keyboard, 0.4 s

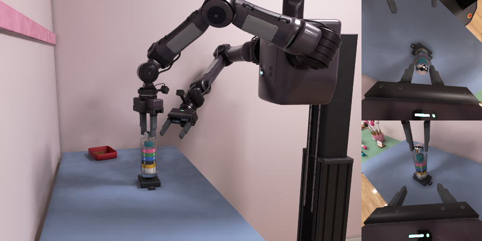R -32 296 1306, -44 57 -69, -84 0 54, 80. L -112 263 1183, 0 100 0, 71 0 -71, 40. Base. Camera 452, 0 18 98, 100 -1 0

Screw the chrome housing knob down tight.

L> f1 q17
